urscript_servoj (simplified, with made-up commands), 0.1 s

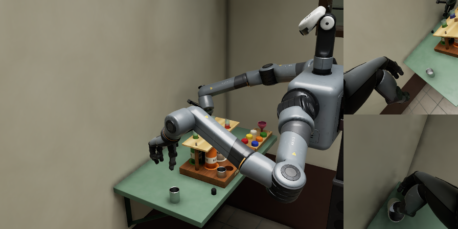R joints 70 32 -80 46 -143 74 -47, 739 -249 53, 41 -4 -91, 13 -99 10, 31, tips 17 23 123, 26 71 124, 6 71 124, -13 40 62. L joints -31 66 44 125 83 -74 -3, 415 483 268, 0 0 -100, -97 23 0, 50, tips 17 -14 123, 27 -79 124, 6 -80 125, -13 -40 66. Torso joints 707. Base. Camera -300 1356 960, 56 -72 -41, -81 -59 -5
right: servoj([1.2174, 0.5586, -1.3902, 0.8049, -2.4900, 1.2832, -0.8203])
right: rq_move(172)
right: set_thumb([0.017, 0.023, 0.123])
right: set_index([0.026, 0.071, 0.124])
right: set_middle([0.006, 0.071, 0.124])
right: set_ring([-0.013, 0.040, 0.062])
left: servoj([-0.5473, 1.1443, 0.7764, 2.1885, 1.4486, -1.2933, -0.0518])
left: rq_move(123)
left: set_thumb([0.017, -0.014, 0.123])
left: set_index([0.027, -0.079, 0.124])
left: set_middle([0.006, -0.080, 0.125])
left: set_ring([-0.013, -0.040, 0.066])
set_torso([0.707])
set_base([0.000, 0.000, 0.0000])

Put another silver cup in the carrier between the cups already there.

right: servoj([1.2219, 0.6309, -1.4280, 0.9140, -2.4919, 1.2835, -0.8876])
right: rq_move(164)
right: set_thumb([0.017, 0.022, 0.124])
right: set_index([0.026, 0.072, 0.125])
right: set_middle([0.006, 0.072, 0.125])
right: set_ring([-0.013, 0.040, 0.067])
left: servoj([-0.5477, 1.1439, 0.7772, 2.1895, 1.4484, -1.2936, -0.0514])
left: set_thumb([0.017, -0.013, 0.123])
set_base([0.000, 0.000, -0.0001])
